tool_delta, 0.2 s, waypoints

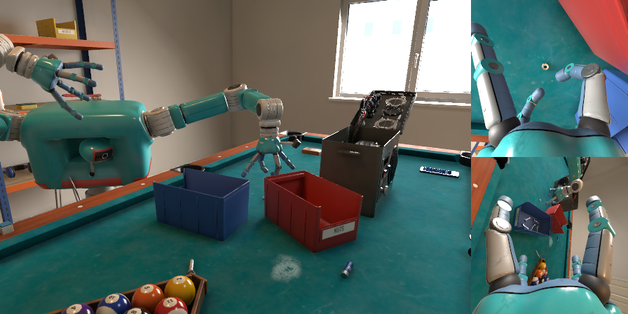R -382 58 837, 82 45 34, 50 -31 -80, 126, tips 0 -73 123, 72 0 123, 0 72 123, -72 0 123. L 113 338 989, 2 100 -6, 45 -7 -89, 29, tips 0 21 111, 95 0 109, 0 -21 111, -96 0 108. Camera 433, 0 27 96, 100 0 0

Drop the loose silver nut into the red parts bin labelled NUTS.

R500500500 L501488532509500499499t500500500i501500499m500501500r500500500
